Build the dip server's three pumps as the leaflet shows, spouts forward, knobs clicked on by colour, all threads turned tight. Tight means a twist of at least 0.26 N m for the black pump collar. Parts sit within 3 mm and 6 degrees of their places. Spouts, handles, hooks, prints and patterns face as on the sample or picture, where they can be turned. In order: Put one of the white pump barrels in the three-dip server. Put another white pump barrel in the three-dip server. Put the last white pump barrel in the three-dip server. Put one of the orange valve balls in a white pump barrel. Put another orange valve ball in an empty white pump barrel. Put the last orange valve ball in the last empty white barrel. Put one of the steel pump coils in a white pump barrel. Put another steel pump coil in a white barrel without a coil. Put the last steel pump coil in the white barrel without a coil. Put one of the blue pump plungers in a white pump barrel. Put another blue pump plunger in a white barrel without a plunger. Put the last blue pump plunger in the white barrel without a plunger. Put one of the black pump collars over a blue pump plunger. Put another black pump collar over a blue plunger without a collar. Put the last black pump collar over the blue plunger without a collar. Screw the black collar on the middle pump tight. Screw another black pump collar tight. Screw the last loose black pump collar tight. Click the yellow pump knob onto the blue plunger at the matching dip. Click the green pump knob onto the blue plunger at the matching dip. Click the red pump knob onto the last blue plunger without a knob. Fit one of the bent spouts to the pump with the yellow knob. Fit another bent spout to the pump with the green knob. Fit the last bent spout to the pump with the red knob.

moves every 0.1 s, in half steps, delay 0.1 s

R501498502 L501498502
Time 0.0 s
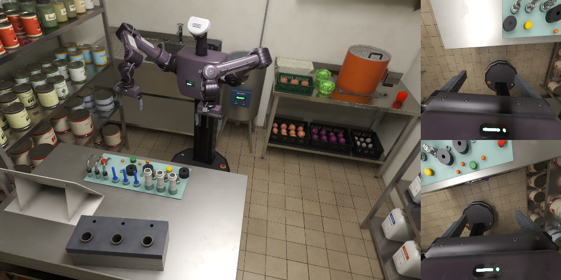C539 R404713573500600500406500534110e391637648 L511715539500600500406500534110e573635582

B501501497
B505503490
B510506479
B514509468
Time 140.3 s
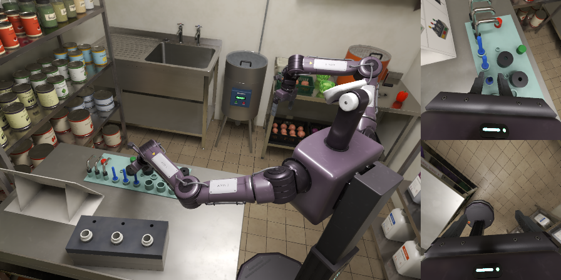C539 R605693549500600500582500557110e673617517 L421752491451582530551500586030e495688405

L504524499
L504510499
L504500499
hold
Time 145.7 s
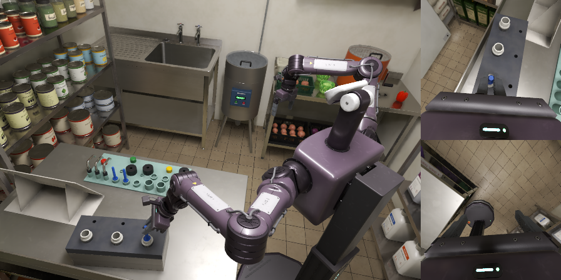C539 R605693549500600500582500557110e672617517 L454726392442581492487500599011e530644337

L504524499
L504520499
L504520499
L504520499
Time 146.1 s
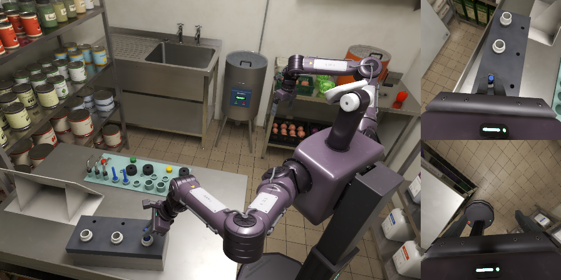C539 R605693549500600500582500557110e672617517 L454730392442581492487500599011e529644337

L504524499
hold
L502526499
hold
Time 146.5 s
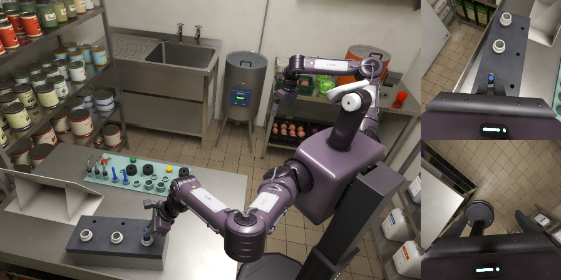C539 R605693550500600500582500557110e672617517 L454730392441580492487500599011e528644338

hold
L501518497
L501512497
L501506497
L504502499501500497515
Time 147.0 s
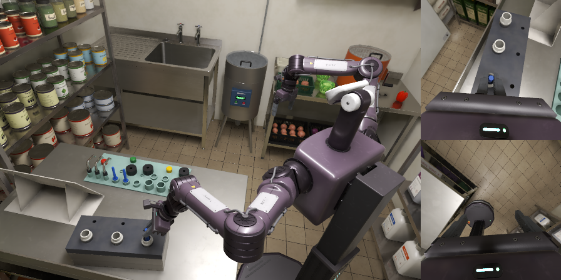C539 R605693550500600500582500557110e672617517 L454730392442581492487500599011e529644337

L504500499
hold
hold
hold
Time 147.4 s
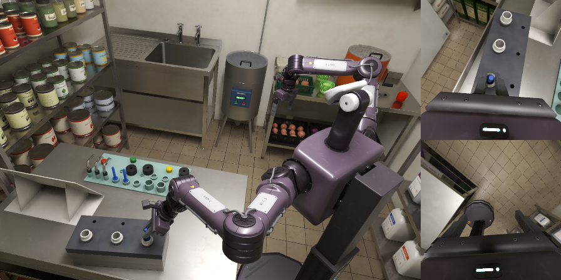C539 R604693549500600500582500557110e672617517 L454731391443581492487500599025e529644337

hold
L504496499
L504488499e499508498
L502478499
L502460499
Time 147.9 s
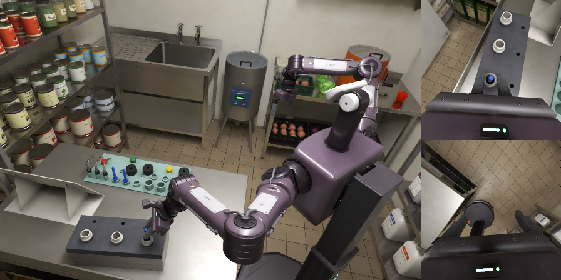C539 R604693549500600500582500557110e672617517 L454729391443582492487500599026e529645337

L504446499
L504444499
L504450499
L502466499
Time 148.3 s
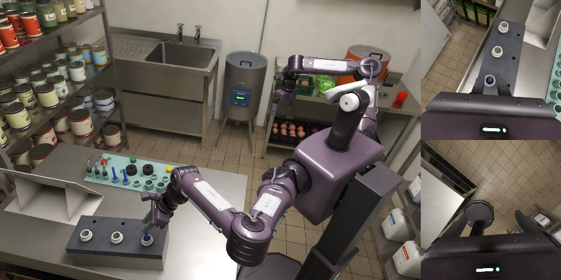C539 R605693549500600500582500557110e672617517 L454718391443582492487500599026e532644336

L501480497
L502490499
hold
L502498499
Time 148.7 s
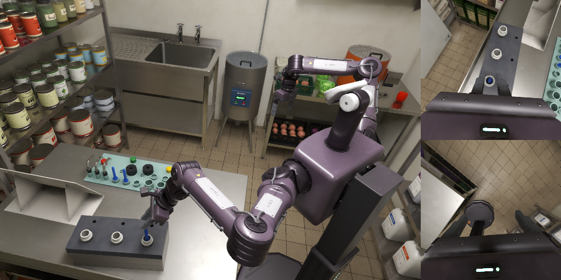C539 R604693549500600500582500557110e672617517 L454715392443582492487500599026e533644335

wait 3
B501499500
B504495502
B509489504
B514483506
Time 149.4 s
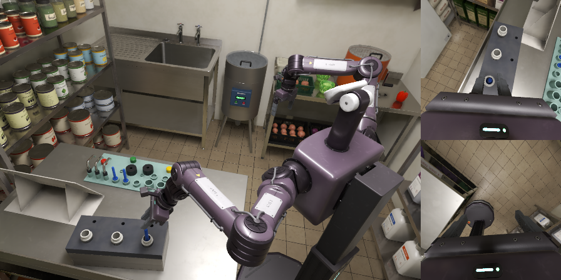C539 R604693550500600500582500557110e672617518 L454715392443582492486500599026e533644336

B519478507
B523473508
B527469510
B531464512
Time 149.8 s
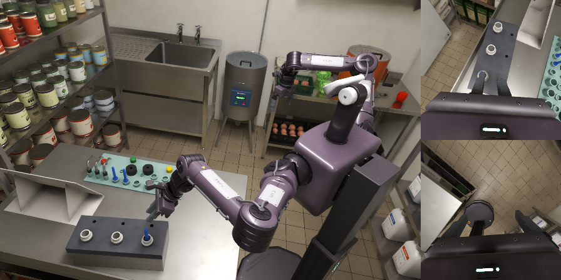C539 R605693562500600500581500558110e673617531 L458715400443582491484500599026e537644346

B534460513
B537457514
B540454515
B542452516
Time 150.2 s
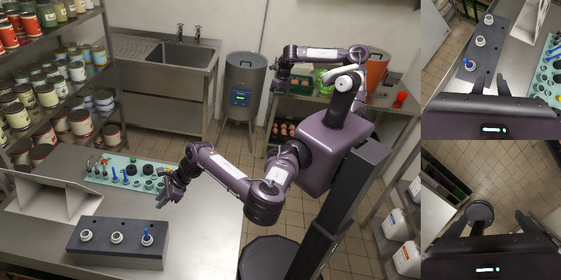C539 R605693583500600500579500562110e674617555 L464715416443582489480500598026e546644365

B544450517
B546448517
B546447518
B546447518
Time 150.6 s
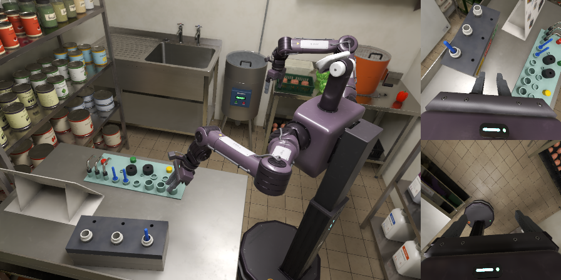C539 R603693610500600500575500566110e674617586 L472715436444582486475500597026e556644390

B546447518
B545448517
B544449516
B542451516
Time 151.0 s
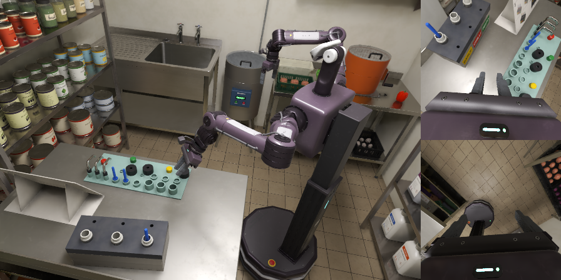C539 R600693639500600500572500570110e672617619 L478715458445582483470500595026e565644416

B540454516
B537458514
B534461513
B531464512
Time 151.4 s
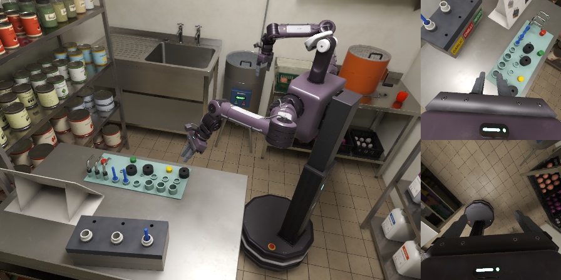C539 R596693665500600500568500573110e669617647 L483714478446581480466500594026e572644440

B527468511
B523473508
B518478507
B514484505
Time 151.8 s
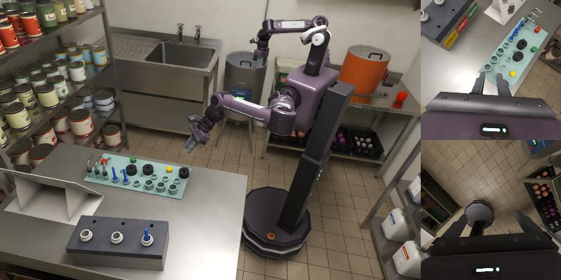C539 R593693682500600500566500575110e667617667 L486714492446581478463500593026e576644456

B509489504
B505495502
B503499501
B505502501
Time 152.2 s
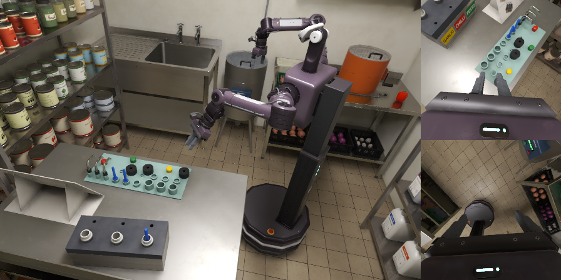C539 R591693688500600500565500576110e665617674 L487714497447581477461500592026e577643463

B511504503
B518505505
B523507507
B528509508
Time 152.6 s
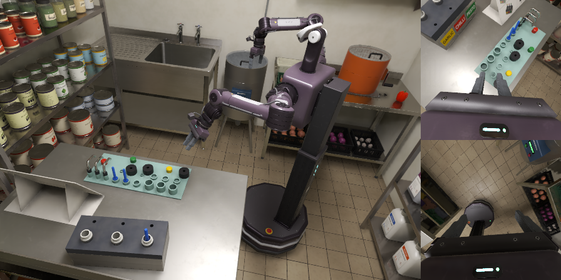C539 R586693689500600500564500577110e659617676 L484714496447581477461500592026e573644464

B533510510
B538511511
B541513512
B545514513
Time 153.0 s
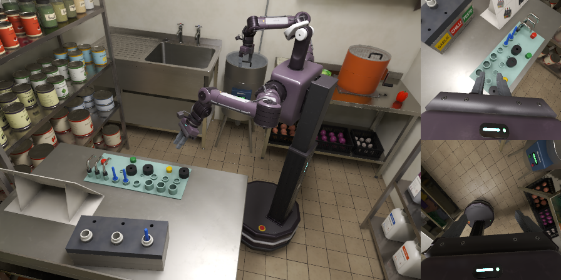C539 R569693693500600500562500578110e642617682 L471715498447582476458500591026e562644468

B548515514
B551516515
B552517515
B554517516
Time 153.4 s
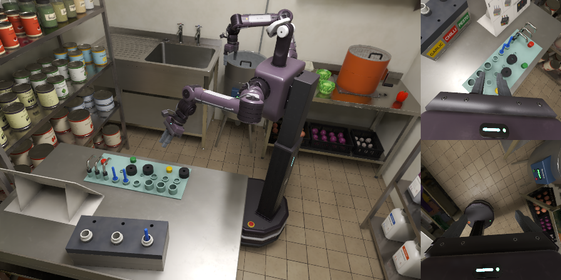C539 R543693699500600500559500581110e617617691 L454715499449582473454500589026e546644473

B555518516
B556518516
B556518516
B555517516
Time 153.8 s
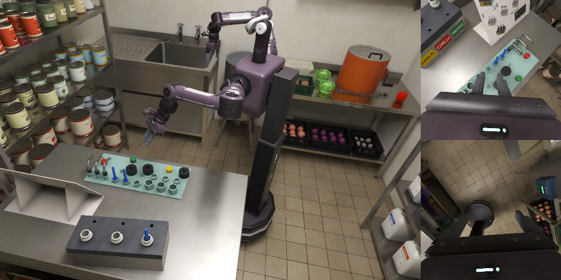C539 R512693703500600500555500584110e587617699 L434715500450582471450500587026e527644478

B553517516
B551516515
B549515514
B546514513
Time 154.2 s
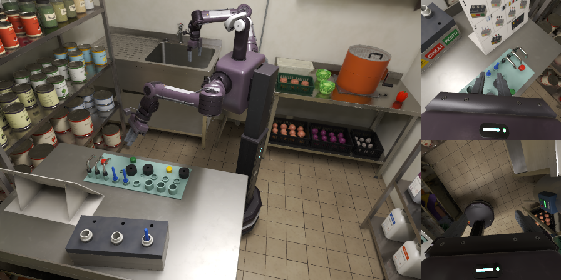C539 R482693706500600500550500586110e558617705 L414715499452582468446500584026e509644482

B543514513
B539513512
B535511510
B530509508
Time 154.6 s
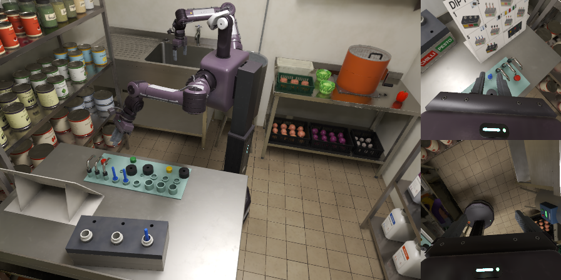C539 R458693707500600500547500588110e534617710 L398715498453582467442500582026e494644484

B525507507
B519506506
B514504504
B508503503
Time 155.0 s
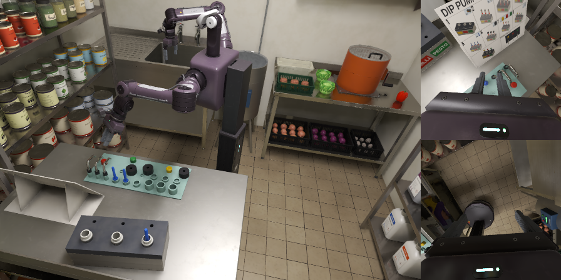C539 R444693708500600500545500589110e520617712 L388715497454582465440500580026e485643486

hold
hold
hold
hold
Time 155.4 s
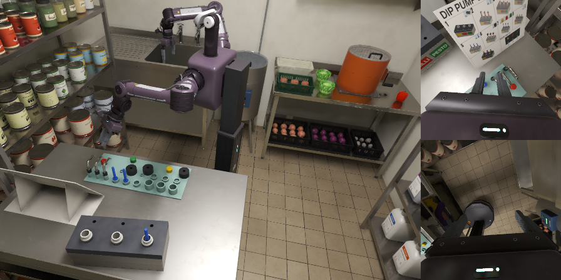C539 R441693707500600500544500590110e517617712 L387715496454582465440500580026e483643486

hold
hold
hold
hold
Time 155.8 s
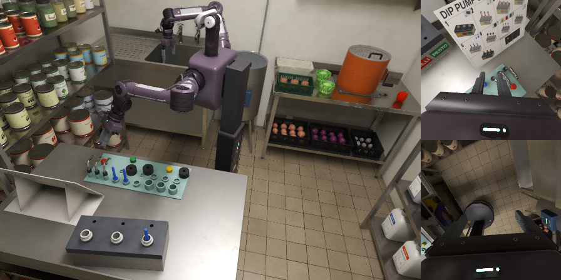C539 R441693708500600500544500590110e516617712 L387715496454582465440500580026e482644486

hold
hold
L508506499500500500504
L516520497
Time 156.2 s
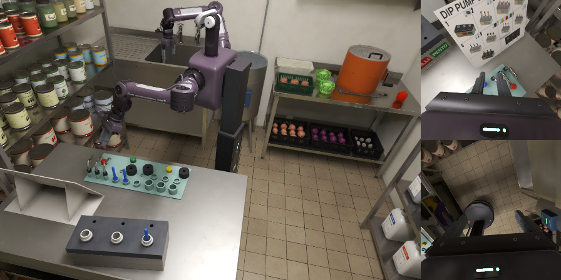C539 R441693707500600500544500590110e516617712 L387715496454582465440500580026e483644486

L530536494500498500500
L542552493
L547564491500498500500
L551572489500498500500
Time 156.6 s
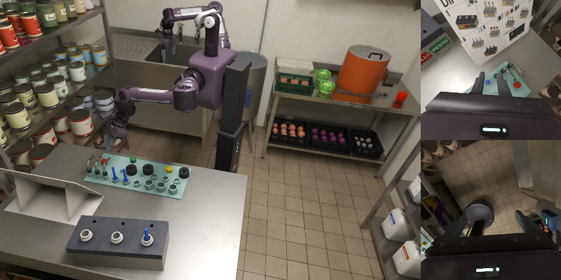C539 R441693707500600500544500590110e516617712 L392723495454582465439500579030e487643486

L551572489500498500500
L549568490500498500500
L540560493500498500500
L530548494
